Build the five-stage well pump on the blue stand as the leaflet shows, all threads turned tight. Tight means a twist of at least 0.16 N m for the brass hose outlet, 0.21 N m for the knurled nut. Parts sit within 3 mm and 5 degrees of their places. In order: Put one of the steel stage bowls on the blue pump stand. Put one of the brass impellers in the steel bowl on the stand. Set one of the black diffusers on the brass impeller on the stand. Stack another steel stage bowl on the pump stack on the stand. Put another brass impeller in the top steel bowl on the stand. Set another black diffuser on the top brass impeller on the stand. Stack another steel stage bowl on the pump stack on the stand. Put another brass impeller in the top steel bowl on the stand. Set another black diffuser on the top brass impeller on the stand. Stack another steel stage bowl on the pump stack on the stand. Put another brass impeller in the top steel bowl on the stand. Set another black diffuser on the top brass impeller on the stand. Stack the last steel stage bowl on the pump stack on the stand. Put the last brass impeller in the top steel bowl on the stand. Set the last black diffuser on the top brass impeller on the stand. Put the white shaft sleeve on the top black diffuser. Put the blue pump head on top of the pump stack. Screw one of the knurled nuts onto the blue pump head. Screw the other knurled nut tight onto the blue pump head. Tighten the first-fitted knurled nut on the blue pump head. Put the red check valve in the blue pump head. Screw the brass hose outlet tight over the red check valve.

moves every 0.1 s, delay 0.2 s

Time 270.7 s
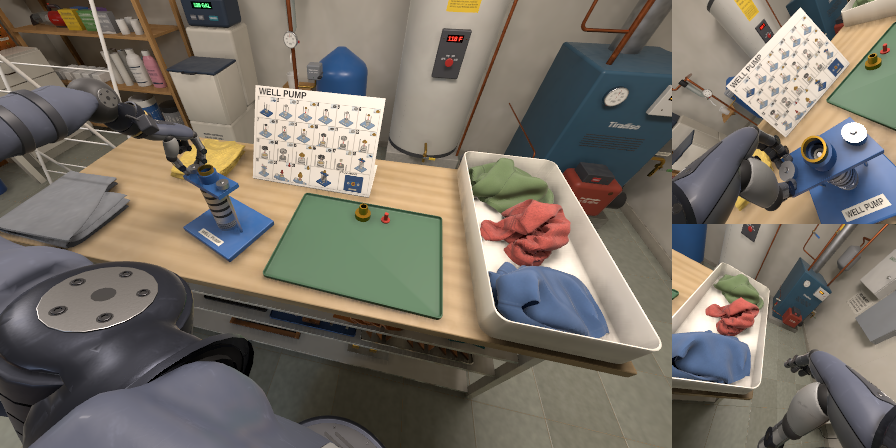C547 R632577275500600500559500580096t515488623i521606624m504606625r487607622l472604602e613510176 L409596390500600500447500415019t515471624i524436625m506438624r490460562l479461556e378539293 E536547

L501499499500512500500i497515495m499511495r500499497l500499498
L501499499500514500500
L501499499500515500500
L501499499500515500500t499473489i497517494r499499498l500499498
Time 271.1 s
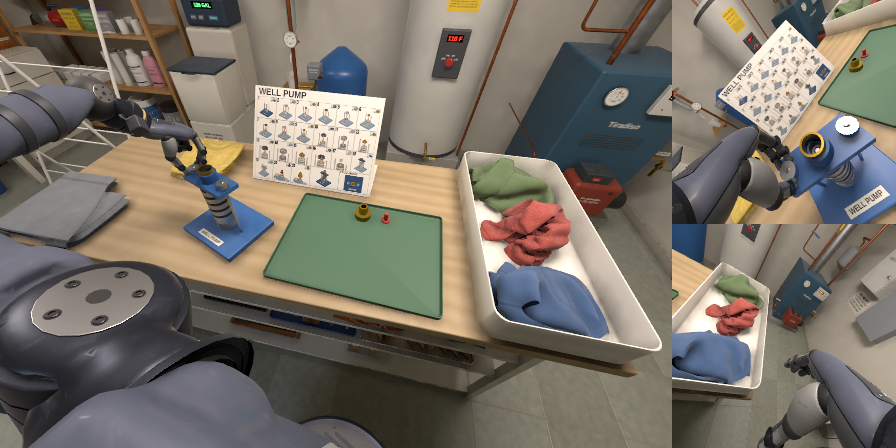C547 R632577275500600500559500580096t515488623i521606624m504606625r487607622l472604602e613510176 L409596390500600500436500423019t517471624i524436625m505439624r490460559l479460554e379541295 E536547

L502499498499513500500
L502499498499510500500t495473490i498517494m500508496r500499499
L502499498500507500500
L502499497500506500500t493473490r500498500l500499500
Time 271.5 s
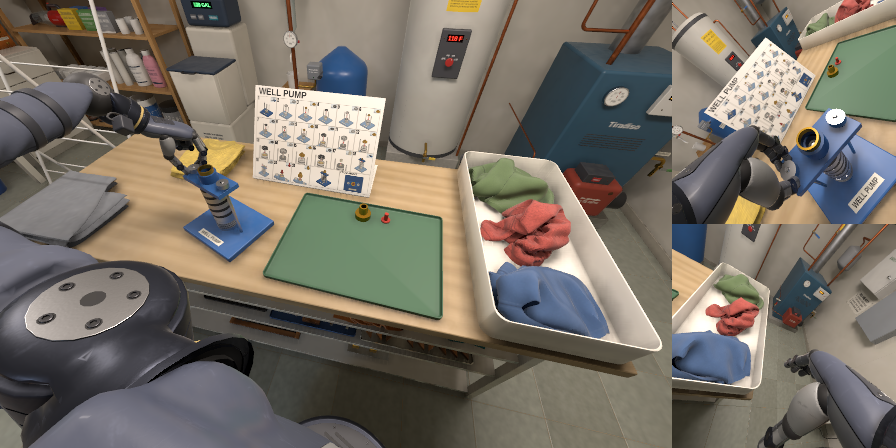C547 R632577275500600500559500580096t515488623i521606624m504606625r487607622l472604602e613510176 L409596390500600500422500437018t521471624i522435626m505441624r490459556l478459551e380544299 E536547

L502499497500506500500
L502499498500506500500t492474490i499518494
L501499498500506500500
L501499498500506500500t491474490
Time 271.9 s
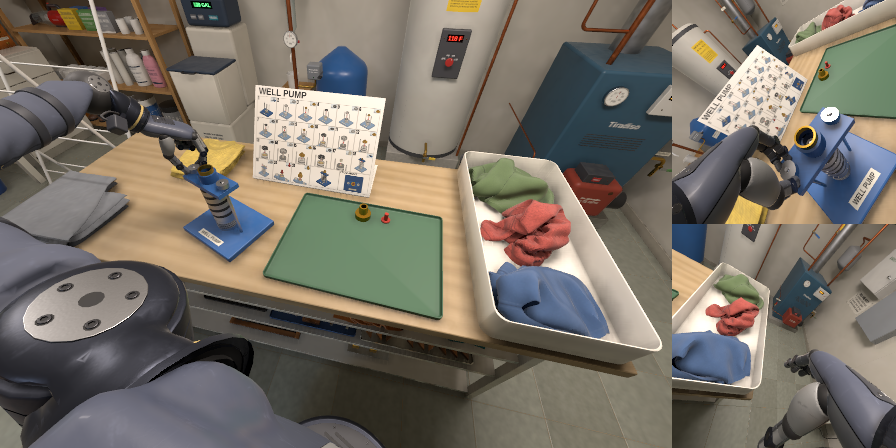C547 R632577275500600500559500580096t515488623i521606624m504606625r487607622l472604602e613510176 L409596390500600501417501444018t521471624i523435626m505441624r490457556l478458551e381545300 E536547

L502499498499506501500
L502499498499506501500t489475490
L502499498500506500500
L502499498500506500500
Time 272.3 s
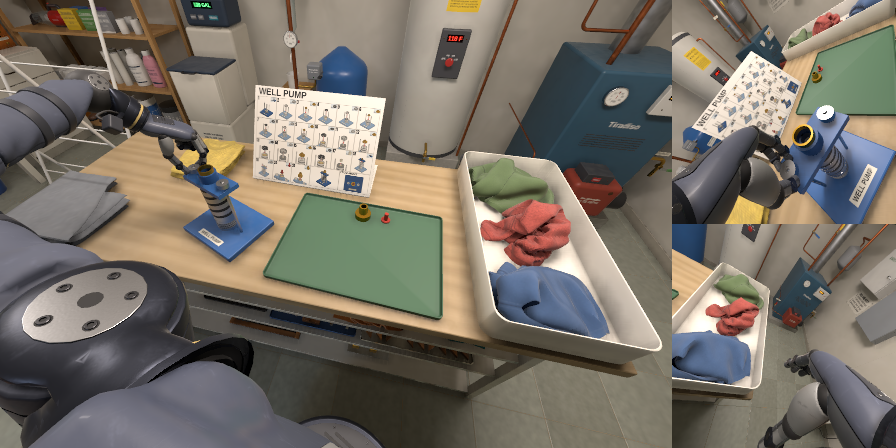C547 R632577275500600500559500580096t515488623i521606624m504606625r487607622l472604602e613510176 L409596390500600500413500450017t521470624i525435626m504441624r490457556l478458551e381545302 E536547

L502499498500505500500t488475490
hold
hold
L501499499500500500500t487474489m502507497
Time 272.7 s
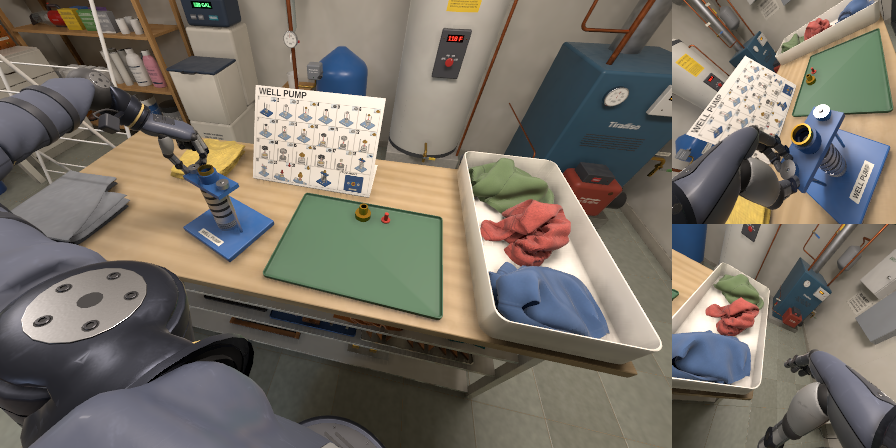C547 R632577275500600500559500580096t515488623i521606624m504606625r487607622l472604602e613510176 L409596390500600500410500456017t520470624i525435626m504441624r490457556l478458551e382546304 E536547

hold
hold
hold
Lt492481493i497513496m500505498
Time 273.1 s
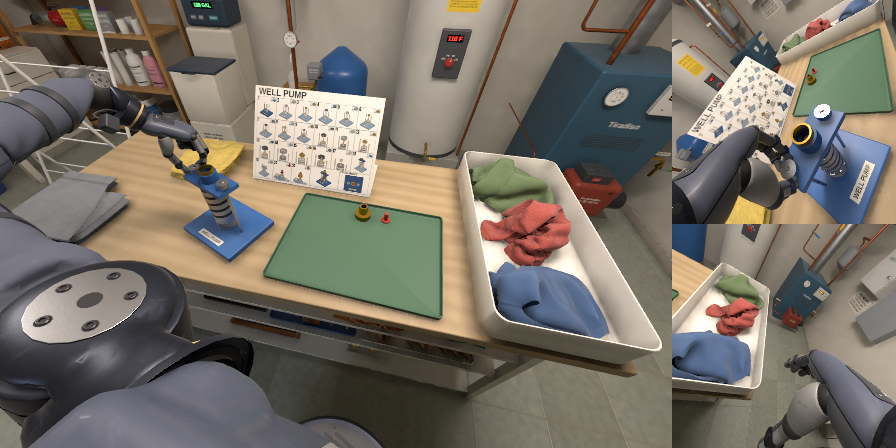C547 R632577275500600500559500580096t515488623i521606624m504606625r487607622l472604602e613510176 L409596390500600501411501455018t519470624i525435626m505441624r490457556l478458551e382546304 E536547

L502499498500502500500t497495498i499504499m500501499
L502499497500503501500t500501500i500499500m500499500
L502499497499503501500t500502500i500498500m501497500
L502499497499502500500t499503500i500497500m500496500
L502499497t499504500i500496500m500494500
Lt497506501i500496500m501490501r500500503l500501501
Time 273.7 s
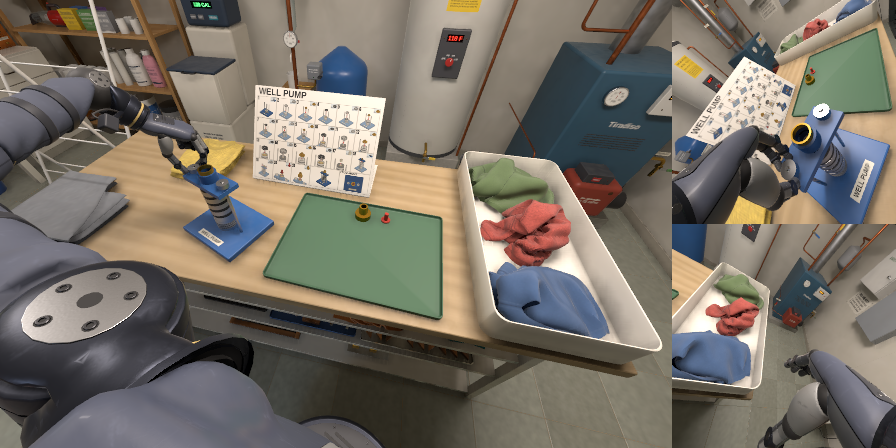C547 R632577275500600500559500580096t515488623i521606624m504606625r487607622l472604602e613510176 L409596390500600501410500457021t520473624i525433626m505440624r490457556l478458551e382546304 E536547

Lt497503501m501491501r500502506l501503504
Lt497501500i499500499m501496500r500504505l501502506
Lm501500500r500502505l500500504
Lt499499500r500501503l500500503
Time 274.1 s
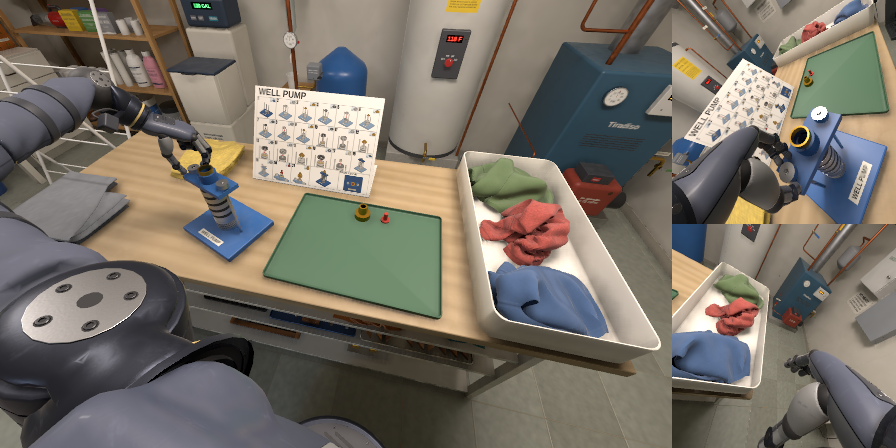C547 R632577275500600500559500580096t515488623i521606624m504606625r487607622l472604602e613510177 L409596390500600500409500458034t517478625i525428626m506429625r490457559l478459553e382546304 E536547

hold
L501496500t499500500r500500502
L500486500r500500502l501500501
L501477499500499500500
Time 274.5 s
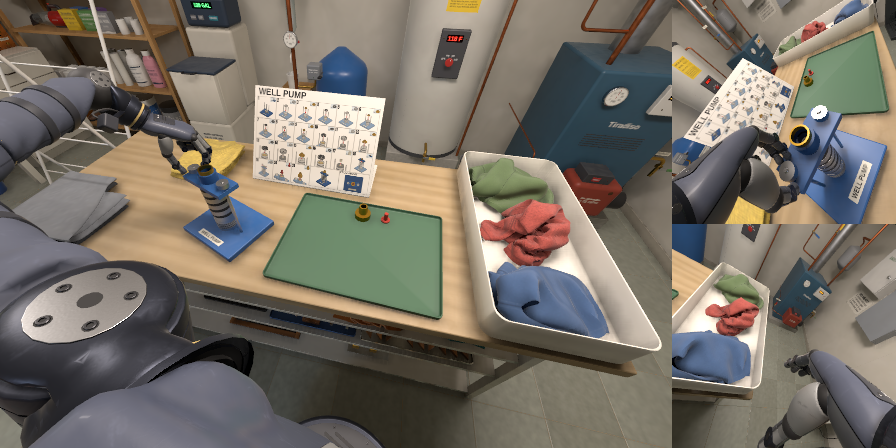C547 R632577275500600500559500580096t515488623i521606624m504606625r487607622l472604602e613510176 L409596390500600500409500458033t516477625i524429625m507429625r490460564l478460558e382546304 E536547

L506477495500494500500l500500501
L512482492500489500500
L517490488500485500500
L519497486500482500500
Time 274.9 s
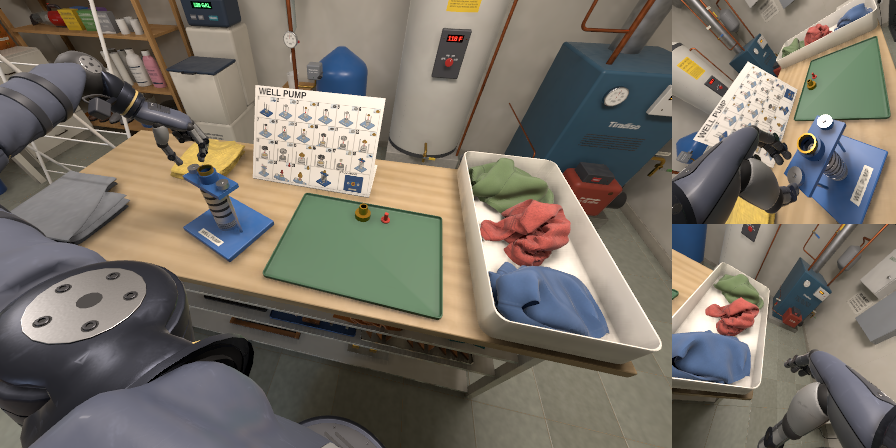C547 R632577275500600500559500580096t515488623i521606624m504606625r487607622l472604602e613510176 L411588389500600500411500454033t515478624i524429625m507429625r490460566l479460559e381545303 E536547

L520500486500481500500
L521500486500481500500
L521500486500482500500
L520500485500482500500
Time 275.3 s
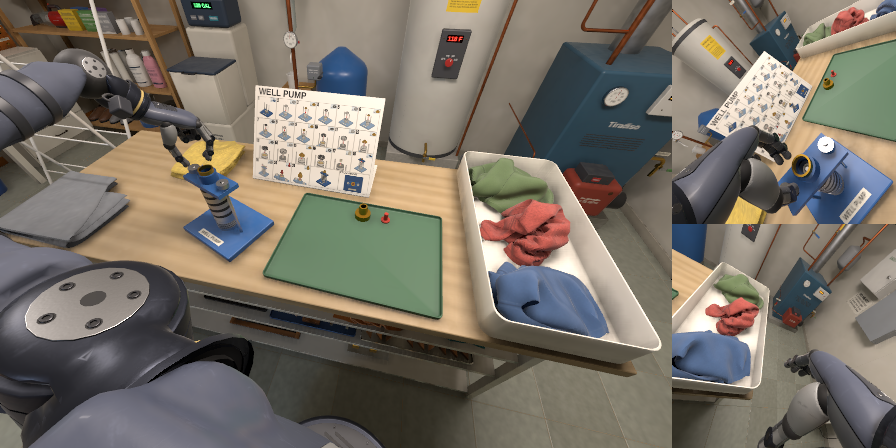C547 R632577275500600500559500580096t515488623i521606624m504606625r487607622l472604602e613510176 L418586383500600500425500434033t515478624i524429625m507429625r490460566l478460559e378541294 E536547

L519499486500482499500
L518500488500484499500
L515502490500487499500
L512506492500490500500
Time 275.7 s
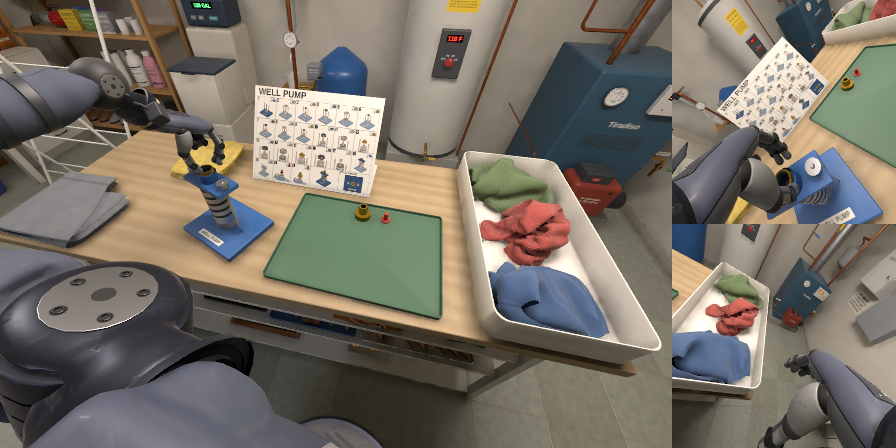C547 R632577275500600500559500580096t515488623i521606624m504606625r487607622l472604602e613510176 L427586377499600500446500416033t515478624i524429625m507429625r490460566l478460559e377534287 E536547

L507513496500494500500
L502519498
L500521499500499500500
L500518500
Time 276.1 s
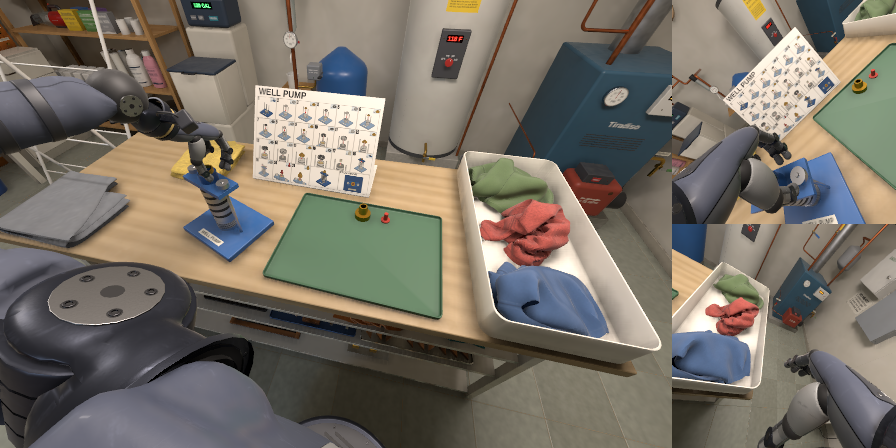C547 R632577275500600500559500580096t515488623i521606624m504606625r487607622l472604602e613510176 L432588374500600500458500409033t515478624i524429625m507429625r490460566l478460559e378530286 E536547

L500510500
L500503500
hold
hold
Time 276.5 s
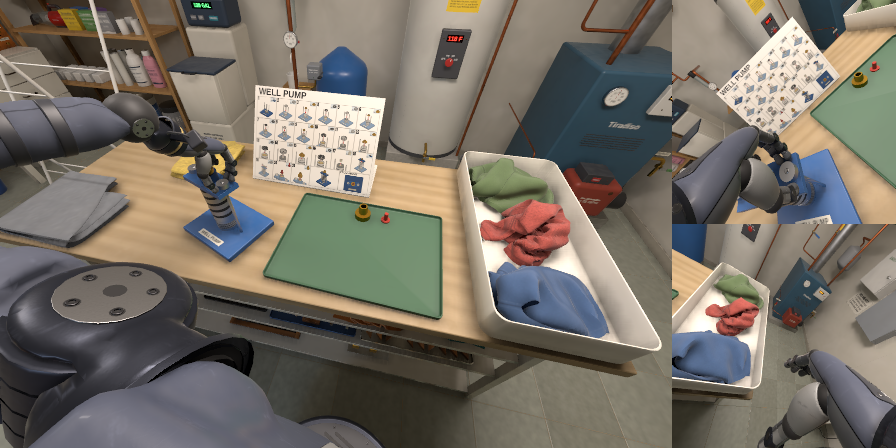C547 R632577275500600500559500580096t515488623i521606624m504606625r487607622l472604602e613510176 L432596374500600500460500409033t515478624i524429625m507429625r490460566l478460559e378530287 E536547

Lt500495500i500504500m500504500
L500500500500501500500
Lt500495500i500504500m500504500
L500500500500502500500t500496500i500504500m500504500
Lt500501500i500504500m500504500
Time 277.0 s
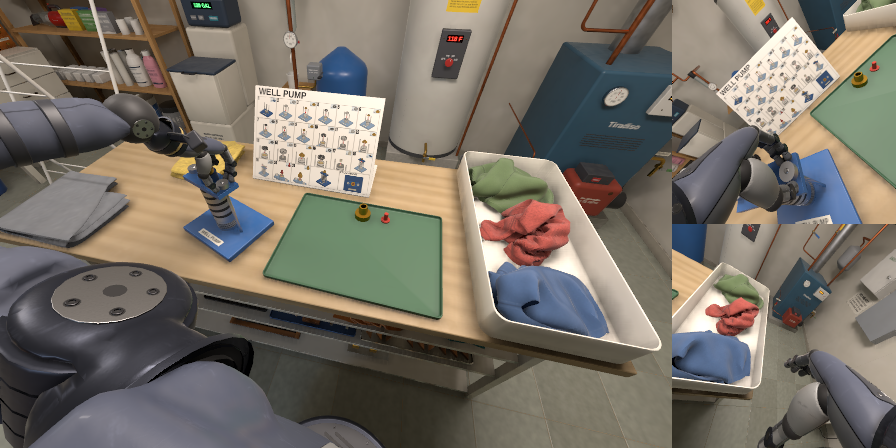C547 R632577275500600500559500580096t515488623i521606624m504606625r487607622l472604602e613510176 L432596374500600500459500409027t515474624i524432625m507432625r490460566l478460559e378531287 E536547

L500500500500501500500i500504500m499500500
L500500500500502500500t500493498i499502499m499502499
L500500499500503500500t501481495i499506498m499508497r500500498l501500498
L500500499500503500500t502477493i498509497m500510496r500500497
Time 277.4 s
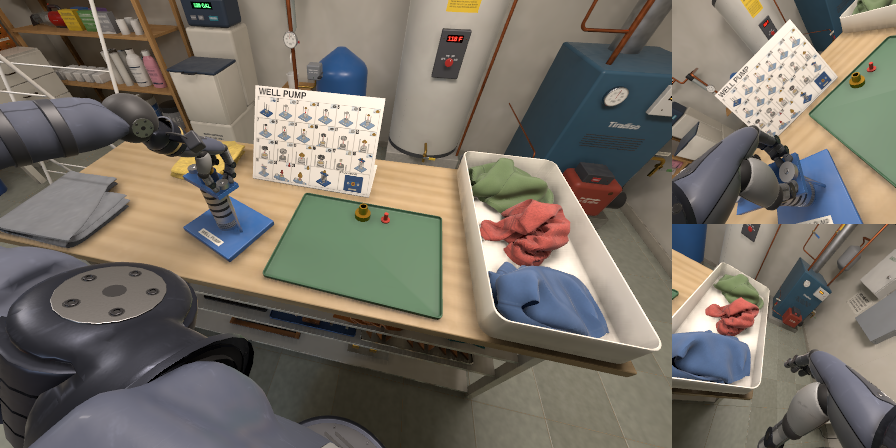C547 R632577275500600500559500580096t515488623i521606624m504606625r487607622l472604602e613510176 L432596374500600500457500410024t515474625i524436625m506435625r490460566l478460559e378531287 E536547

L500500500500504500500t501482495i499508498m500508497r500500497l501500497
L500500500500506500500t501481494i499509497m500510496r500500497
L501499500500508500500t501480494i499510497r500500497l500500498
L501499500500510500500t501479493r500500497l500500498
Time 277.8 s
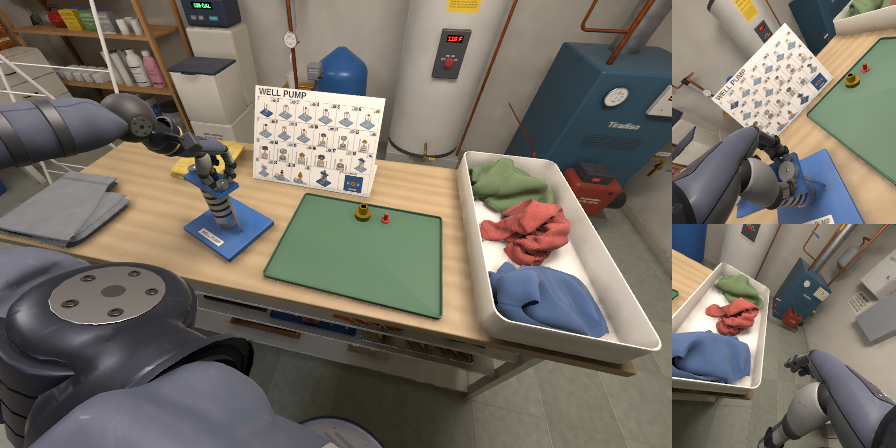C547 R632577275500600500559500580096t515488623i521606624m504606625r487607622l472604602e613510176 L432596374500600500453500412020t516471624i524436625m506435625r490460563l479460557e378531287 E536547

L500500500500511499500t501476492i498511497m500511496r500500497l500499498
L500500500500514499500t500474490i498512496m500512495r500499497l500499498
L501499500500516500500t499472489i498513495l500499498
L501500500500517500500r500499498l500499498
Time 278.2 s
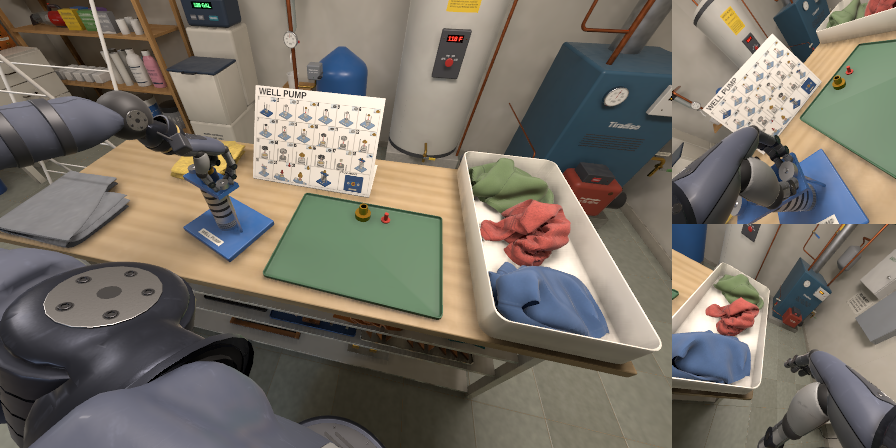C547 R632577275500600500559500580096t515488623i521606624m504606625r487607622l472604602e613510176 L432596374500600500443500418020t517471624i524436625m506436625r490460560l479460555e378534287 E536547

L501500500500518500500t497473489l500499498
L501499500500518500500r500499499
L501499500500518500500
L501499500500518500500
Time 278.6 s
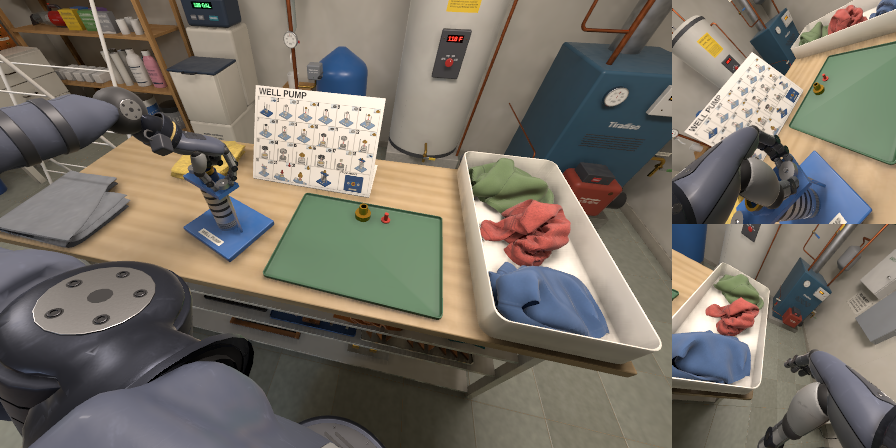C547 R632577275500600500559500580096t515488623i521606624m504606625r487607622l472604602e613510176 L432596374500600500423500436019t519470624i524436625m506437625r490459557l478458552e377538290 E536547

L501499499500517500500t496473490i498513496r499499499
L501499499500517500500
L501500500500518500500
L501500500500518500500
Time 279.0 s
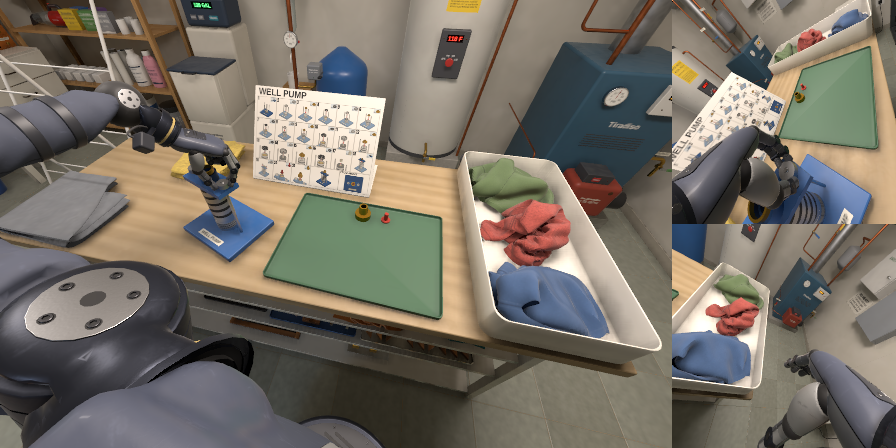C547 R632577275500600500559500580096t515488623i521606624m504606625r487607622l472604602e613510176 L432596374500600500410501457019t518470624i524436625m506437625r490458557l478458551e378542294 E536547

L501499499500517500500
L500500499500517501500t495473489r500499500
L500500499499518501500
L500499499499518500500
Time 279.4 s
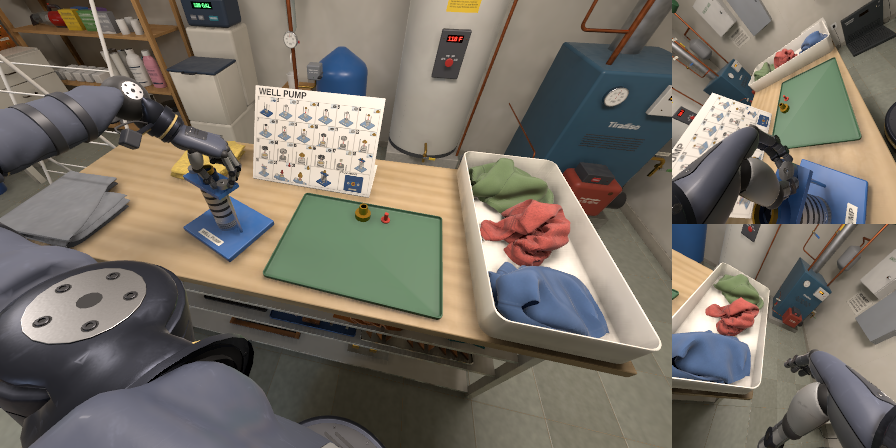C547 R632577275500600500559500580096t515488623i521606624m504606625r487607622l472604602e613510176 L432596374501600501402501481019t518470624i524436625m506437625r490458556l478458551e380544299 E536547

L500499500500516500500
L501500500500510500500
L501499499500504500500
hold
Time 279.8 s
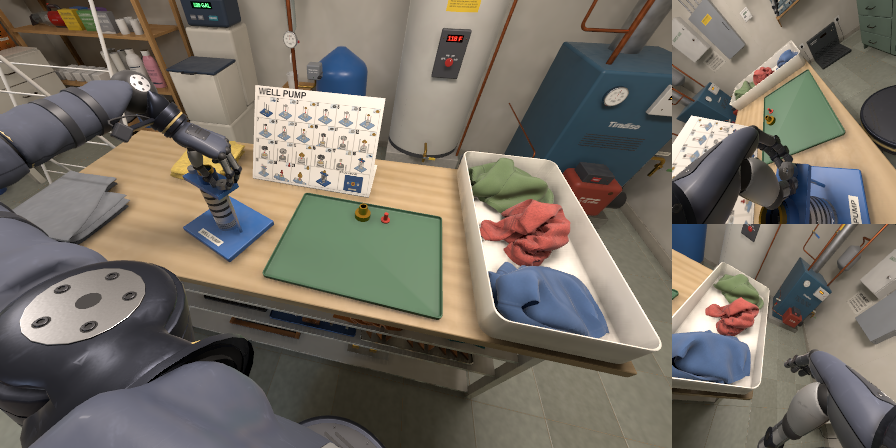C547 R632577275500600500559500580096t515488623i521606624m504606625r487607622l472604602e613510176 L432596373500600500400500506019t517470624i524436625m506436625r490457556l478458551e382546305 E536547

hold
L500499500500497500500t497486496i499506498m500507497
L500500500500494500500t499500500i500501500m500501500
L500500500500487500500t500502500i500499500m500499500
